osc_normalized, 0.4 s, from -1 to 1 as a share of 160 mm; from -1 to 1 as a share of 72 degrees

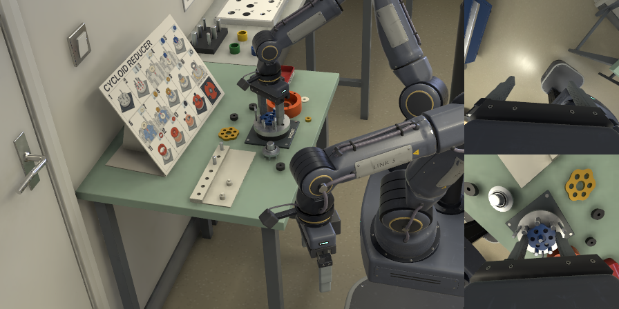R 472 -194 59, 0 0 -100, 86 -51 0, 56. L 202 461 200, 0 0 -100, 47 -88 0, 110. Base. Camera -10 1367 1186, 29 -74 -61, -95 -30 -9

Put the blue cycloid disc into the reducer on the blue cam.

[0.000, 0.001, -0.029, 0.004, 0.009, -0.001, 0.17, 0.000, 0.000, 0.000, 0.000, 0.000, 0.000, -1.00, 0.000, 0.000, 0.000]
